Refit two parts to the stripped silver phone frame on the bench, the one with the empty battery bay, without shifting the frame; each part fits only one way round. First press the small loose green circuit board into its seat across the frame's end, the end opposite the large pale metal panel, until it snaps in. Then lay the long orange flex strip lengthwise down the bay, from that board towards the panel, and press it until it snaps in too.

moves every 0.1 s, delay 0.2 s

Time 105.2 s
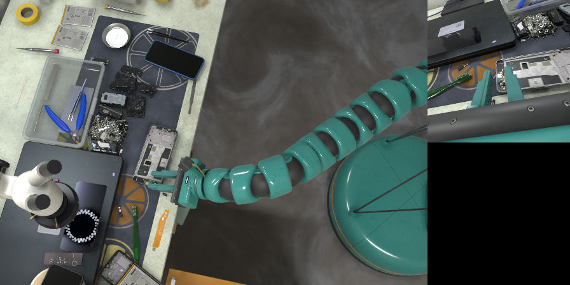C571 R465782317412547513515500599021e569759336

R508505460500486500500e503496495
R507506470500490500500e502498495
R504505485
R502500495499498500500
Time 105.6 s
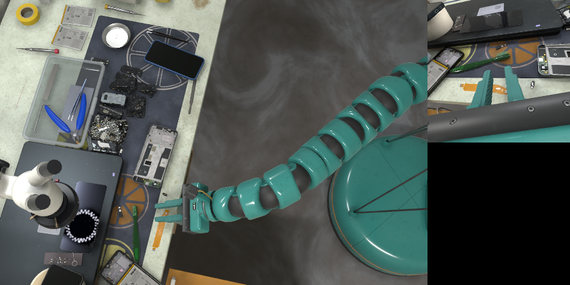C571 R469784298412547494493499600021e571757334

hold
hold
hold
hold
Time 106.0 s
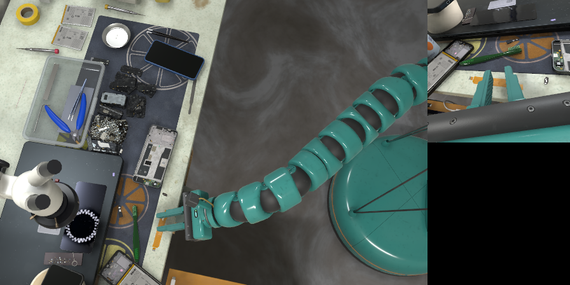C571 R469785296412547492491500600021e571757334

hold
R500499499
hold
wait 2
R494499518500504500479
